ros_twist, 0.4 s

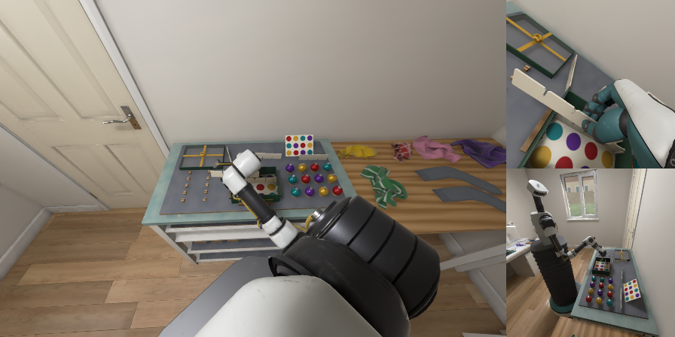R 445 -344 136, 11 -1 -99, 78 -62 9, 0, tips 15 40 123, 23 52 125, 6 52 125, -10 42 56, -22 41 51. Base. Head -42 49. Camera 49 -56 717, 49 -44 -75, -67 -74 0

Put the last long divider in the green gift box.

twist: {linear: {x: -0.152, y: -0.096, z: 0.009}, angular: {x: 0.02, y: -0.03, z: 0.00}}
gripper: {position: 0.000}
thumb: {thumb_x: 0.000, thumb_y: 0.000, thumb_z: 0.000}
index: {index_x: 0.000, index_y: 0.000, index_z: 0.000}
middle: {middle_x: 0.000, middle_y: 0.000, middle_z: 0.000}
ring: {ring_x: 0.001, ring_y: 0.004, ring_z: -0.002}
little: {little_x: 0.000, little_y: 0.000, little_z: 0.000}
cmd_vel: {linear: {x: 0.000, y: 0.000}, angular: {z: 0.000}}
head: {pan: 0.00, tilt: 0.00}
